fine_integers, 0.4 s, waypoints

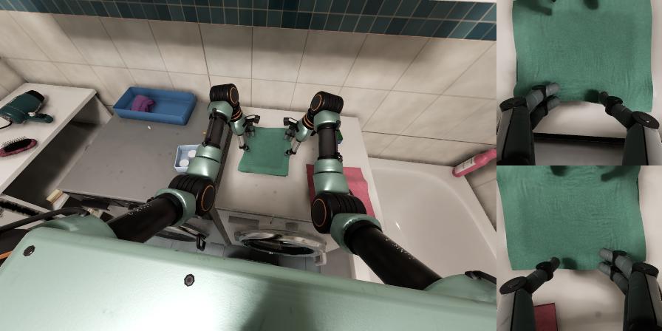R 614 -81 898, 6 32 -95, 100 -1 6, 58, tips 0 -38 146, 12 37 146, -12 36 147. L 610 81 898, 6 -32 -94, -100 2 -7, 57, tips 0 38 145, 12 -37 146, -12 -37 146. Base. Head 9 57. Camera 124 11 1482, 53 8 -84, 15 -99 0
61355,-8091,89755,-20744,-20740,-4033,5759,0,-3805,14553,1152,3684,14635,-1151,3646,14670,60982,8124,89797,20418,-20984,4130,5721,0,3759,14513,1151,-3679,14627,-1152,-3666,14636,0,0,0,1492,10005

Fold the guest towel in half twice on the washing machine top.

61348,-6962,86839,-20783,-20582,-3928,5785,0,-3836,14537,1151,3716,14638,-1151,3659,14636,60894,6989,86912,20356,-20915,3944,5739,0,3728,14521,1151,-3706,14619,-1152,-3694,14628,-2,5,0,1472,10000
